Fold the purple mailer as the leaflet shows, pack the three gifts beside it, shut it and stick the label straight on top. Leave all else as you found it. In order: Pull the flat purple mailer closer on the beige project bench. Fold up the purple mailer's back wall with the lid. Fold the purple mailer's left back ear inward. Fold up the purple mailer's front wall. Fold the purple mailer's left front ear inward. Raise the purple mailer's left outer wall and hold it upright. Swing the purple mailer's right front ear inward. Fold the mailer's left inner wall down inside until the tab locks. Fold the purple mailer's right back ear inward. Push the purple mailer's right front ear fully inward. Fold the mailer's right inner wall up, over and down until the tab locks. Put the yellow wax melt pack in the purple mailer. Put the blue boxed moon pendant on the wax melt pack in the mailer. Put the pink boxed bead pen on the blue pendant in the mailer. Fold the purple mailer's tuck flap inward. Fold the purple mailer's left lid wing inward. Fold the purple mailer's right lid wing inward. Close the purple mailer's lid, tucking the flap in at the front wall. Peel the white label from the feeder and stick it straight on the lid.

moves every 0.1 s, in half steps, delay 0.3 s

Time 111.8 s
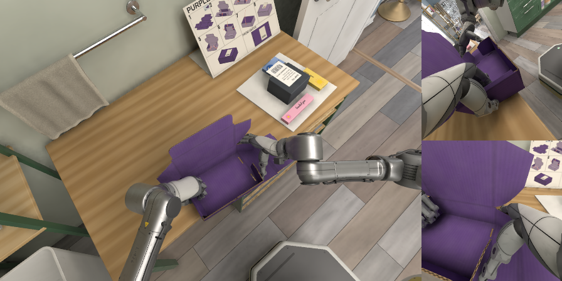C563 R509699325454584470452505587104t507476627i524627626m506621630r489635617e629679304 L461700295498600500415498447013t516465632i524437633m506435634r489431630e432642199

L503496497510500483500t492478492i500508498m500505499r500502500
L500496497510500483500t492478491i500508497m500505498
Rt499504502r500498501 L499494499512500481500t491477491i499509497m500506498r500502500
L501494499511500485500t491477490i498510496m499507497r500503499
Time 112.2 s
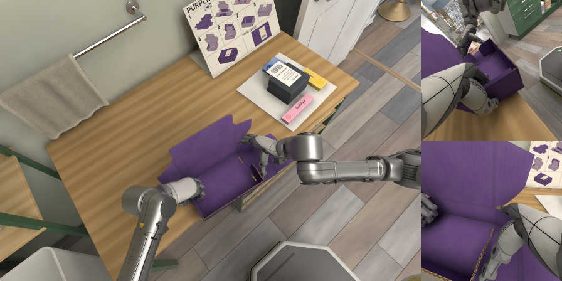C563 R509699325454584470452505587104t507476627i524626626m506621630r489634618e629679304 L461700295505600503415506448007t517462632i524439633m507438633r489432630e432644196

Lt491477490i498511496m499507497
Lt491476490m499508497
Lt490475489i499513495m500509496r500501500
Lt491473488i498513494m500510495r500501500
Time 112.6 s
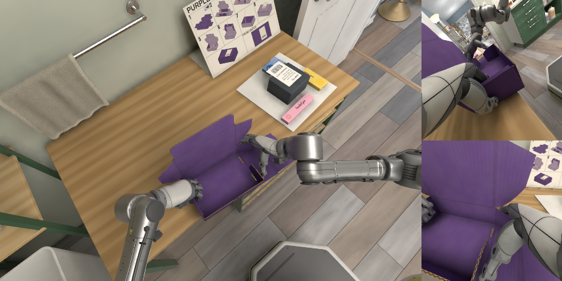C563 R509699325454584470452505588104t507476627i524626626m506621630r489632619e630679304 L461700295515598510416518449004t517460631i524440634m506439634r489436630e433646193

Lt491472487i498514494m500510495
Lt491472487r500501500
Rt499502501i501500500m500502499r500501499 Lt490477491i498511496m499509496
Rt499494497i501507495m500511493r500505496 Lt491480493i498508497m499508497
Rt499487490i501510491m500515488r500508493 Lt491483494i499507498m499507497
Rt499486488i501513488m500516486r500510491 Lt492485495i499506498m499506497
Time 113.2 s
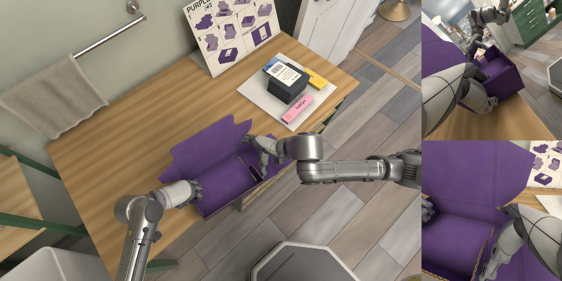C563 R509699325454584470452506587104t507476627i524626626m506621630r489632619e629679304 L461700295515598510416518448004t517460632i525441634m507440634r489437630e433646193

Rt499490489i500512488 Lt492486495i499505498
Rt500495493i500510491m500508493r500504496 Lt492487496i499504498r500500501
Ri500507494r499502498 Lt493487496
Lt493488496
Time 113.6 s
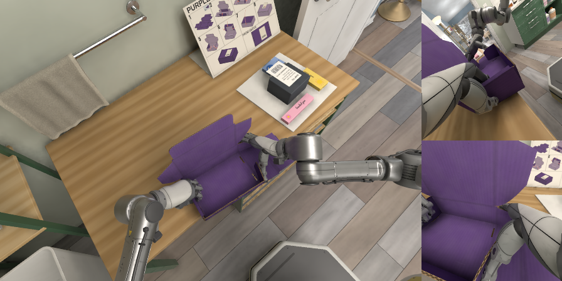C563 R508700325455584469452506587104t506461615i525640613m507639616r489642609e629679304 L461699295516598510416518449005t517460632i525440635m507439635r489437630e433646193

Rt500497496i501501499 Lt493488496r500501500
Lt493489496
R513488504500502500500i501499501r500499500 Lt493489496r500502500
R533472511500504500500i501498501 Lt493489496i499504499
R549460517500506500500t500496495i500497502r500499501 Lt493488496
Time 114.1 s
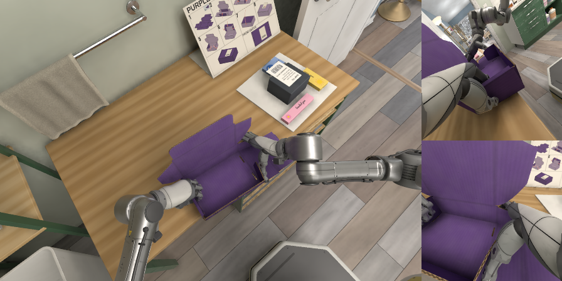C563 R508700325455584469452506587104t506461615i525646608m507643612r488644607e629679304 L461699295516598510416519449005t517461633i525440634m507439635r489437631e433646193

R556456519500506500500t500498498i500497503 Lt493489496i499506498r500502499
R554448512504500496500t500499499 Lt493489496m500507496
R551434495509492490500 Lt493489496
R544418472516482485500t500503503i500496504m500496504r500497504 Lt493489497r500501500
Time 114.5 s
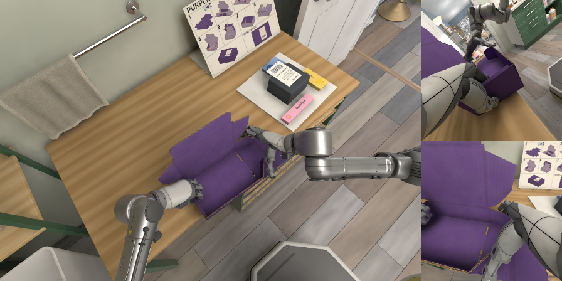C563 R517693328453584471455506589104t506461615i525643610m507643612r488643608e636677306 L461699295516598510416519449005t517460633i525439635m507439635r489438631e433646193

R533408449523470478500t501507505i500493507m500493507r500493507e495434574 Lt493489496m499507497
R506420425524466473500t501509509i500491509m500490509r500490509e451442577 Lt493489496
R468446404523472475500t501512509i500490509m500489509r500489509e391472560 Lt493489496
R435472390520478478500t501511507i500489509m500489509r500489509e345498537 Lt493489496
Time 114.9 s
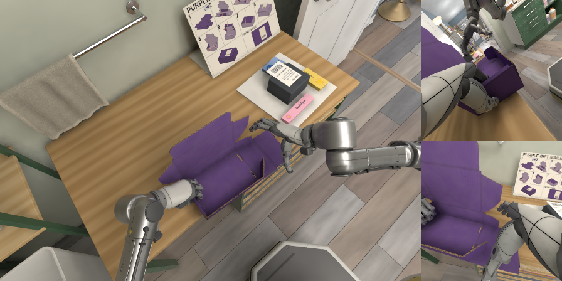C563 R526678324465590476446501584104t506464617i525639615m507639616r488640612e640667315 L461699295516598510416519449005t517460633i525439635m507440635r489438631e433646193

R418488385517482478500t501511505i500489509m500489509r500489508 Lt493489496
R412496385516482479500t501508503i500488508m500489508r500489508 L501498496500498500500t493489496
R414498387515484481500i500488507m500489507r500489507 L507498490500492500500t493489496
R415496388516484482500t500502500i500489506m500489505r500489506 L511496485500488500500t493489496
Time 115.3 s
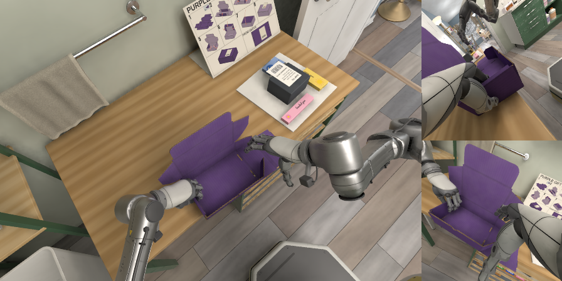C563 R516671304483598486433499574104t507477627i525626627m507626628r489626623e613665324 L461699295516598510416519449005t517460633i525439635m506440635r489438631e433647193

R417496386516484482500t500503501i500494503m500494503r500494503e337462468 L512494484500488500500t493489496
R423502409512488487500t501506504i500495502m500494501r500495501e368438488 L509500487501492499500t493489496
R438512449505494494500t501507504i500496501m500496500r500496500e420436508 L505508494t493489496
R448520480e458460508 L506508500t493489496
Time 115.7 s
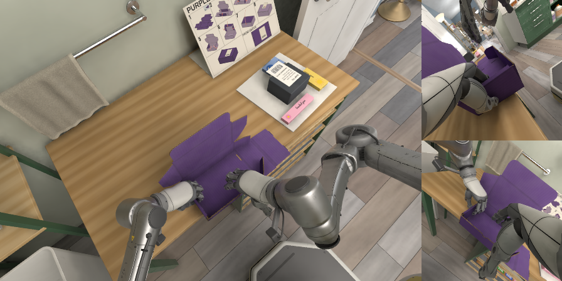C563 R499671281498600497425501566104t508483629i525613635m506613635r489613631e577662318 L462699293515598511420518443005t517460633i525439635m506440635r489438631e432647189

R453522492t501506502e474482496 Lt493489496
R453522492t500504501i500499500m500499500e476488491 Lt493489496
R450522490t500509502i500495501m500497500e470476497 Lt493488496
R461518492499500501500t500501500i500500499m500500501e476474503 Lt493488496
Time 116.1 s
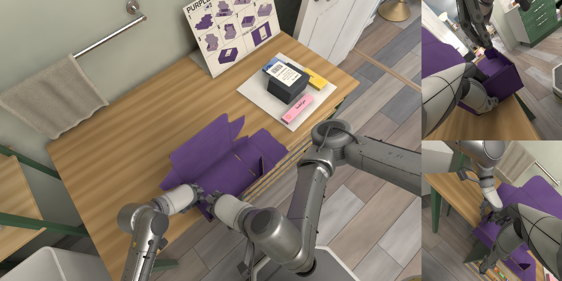C563 R486674274502600500423502564102t509490633i525609636m506609635r489610631e563652318 L463700292515598512421519442005t517461633i525440635m506440635r489439631e433647188

Ri500501499m500501500e489484503 Lt493489496
R499500501i500503499 Lt493489496
Lt493489496
Lt493489496
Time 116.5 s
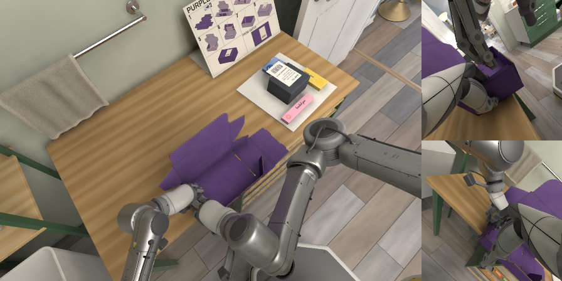C563 R478678272502600499423502564097t509495634i525607635m506608636r489609631e558648317 L463700292516598512421519442004t517460633i525439635m506440635r489439631e433647188

Lt493488496
R504502501 Lt493488496
R509512502500496500500 Lt493489496
R513524504500492500500 Lt493489496
R511528502500492500500 Lt493489496
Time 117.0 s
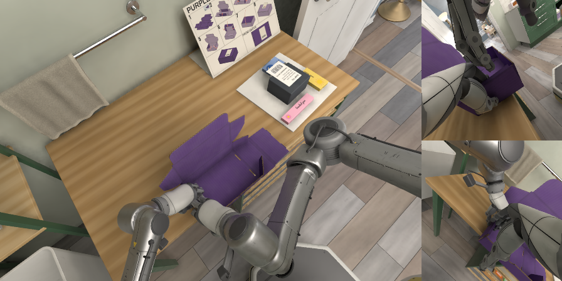C563 R478678272501600499423502564099t509493634i525609635m506609635r489609631e559648317 L463700292516598512421519442005t517460633i525440635m506440635r489439631e433647188

R509526502 Lt493489496
R504520501 L503504500t493488496r500501500
R503518500 Lt493488496
R503524500m500500501 Lt493489496
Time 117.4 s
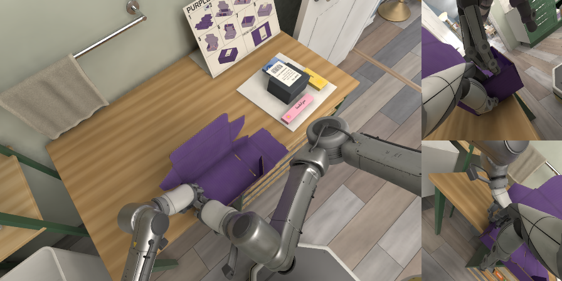C563 R480683272502600499421502561099t509493634i525609635m506609635r489609631e562650318 L463700292516598512421519442005t517461632i525440635m506440635r489439631e433647188

R503530500 Lt493489496r500502499
R504534501 Lt493488496
R504538501m501500503 L503504500500500500500t493489496
R504536501m501499504 Lt493489496
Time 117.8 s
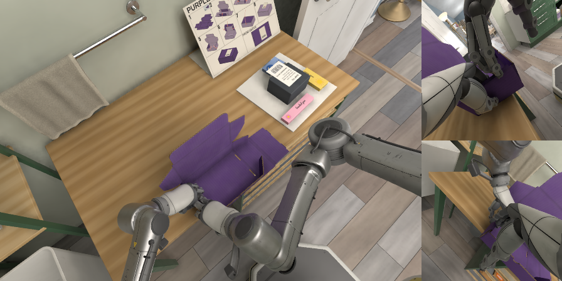C563 R480685273499600501421499561099t509493634i525609635m506608633r489609631e563651318 L463700292515598512421519442005t517461632i525440635m506440635r489439631e433648188

Rm501498504 Lt493489497
Rm501498505 Lt493489497
Rm502498505 Lt493489497
R504528501m502498506 Lt492485494i499508497m500508495
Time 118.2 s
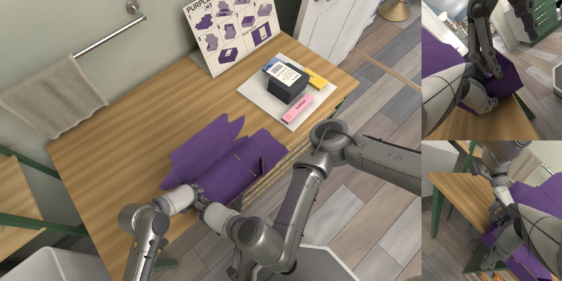C563 R480686273496600504421495561099t509493634i525609635m506608632r489609631e563652318 L463700292515598512421519442005t517460632i525439635m506440635r489439631e433648188

R506514500 Lt492474488i498514494m499511493r500503499
R506498500m502500506e499490507 Lt497478491i498512495m499509495
R507484501488498489500 L504500501t497493498i499504499m500503499r500501500
R516470503m501501503 Lt500501500i499499500m501500500r500499500
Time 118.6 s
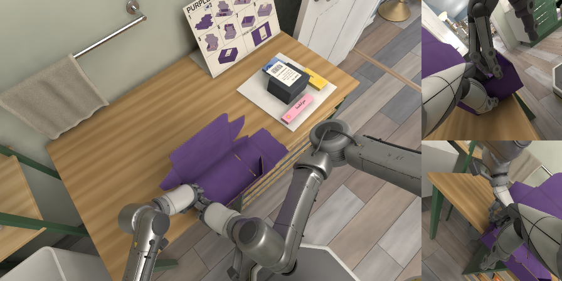C563 R480686273496600504421495561099t509493634i525609635m506608634r489609631e563652318 L463700292515598512421519442004t517460632i525440635m507440635r489439631e433648188

R537458510m500501500 Lt500502500i500499500m500499500
R559450518m499502498 Li500499500r500499500
R569452522m499502497 Lt500501501i500499500m500499500r500499500
R566456522m499500497e537482534 L503496500t499503501i500497500m500497500r500497500
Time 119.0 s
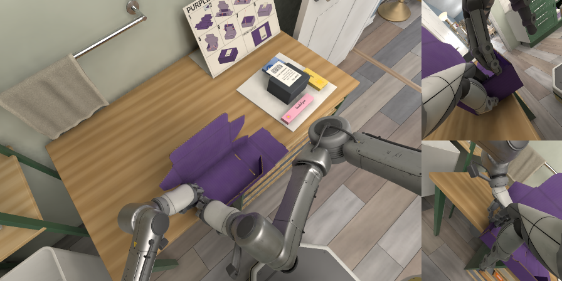C563 R482682273500600500420501560099t509493634i525609635m508609639r489609631e564650320 L463700292515598512421519442007t517461632i525438635m507439635r489438631e433648188

R542472514 L501480499497498503500t499508501i500492500m500490500r500491500
R517488505501500499500 L503460500495496506500t498512500i500489500m500487500r500487500
L501446501493496510500t498513500i500487500m500487500r500486500
L503438503492498512500t498511500i500489500m500490500r500489500e480456517
